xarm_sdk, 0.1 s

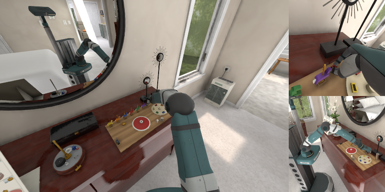R 754 151 30, 14 39 -91, 94 -33 0, 0, tips 16 37 124, 16 60 125, 6 44 71. Base. Camera 27 173 675, 80 0 -60, 0 -100 0
arm.set_servo_cartesian([753.6, 150.8, 29.7, -179.9, -24.7, 70.5])
arm.set_gripper_position(1)
arm.move_thumb(15.6, 36.9, 124.1)
arm.move_index(15.6, 59.8, 125.0)
arm.move_middle(6.2, 44.3, 70.5)
base.move(0.0, 0.0, 0.0)

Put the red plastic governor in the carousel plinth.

arm.set_servo_cartesian([753.6, 150.9, 29.5, -179.9, -24.7, 70.5])
arm.set_gripper_position(0)
arm.move_thumb(16.4, 46.8, 120.9)
arm.move_index(17.7, 50.7, 122.6)
arm.move_middle(6.2, 44.3, 67.8)
base.move(0.3, 0.0, 0.0)
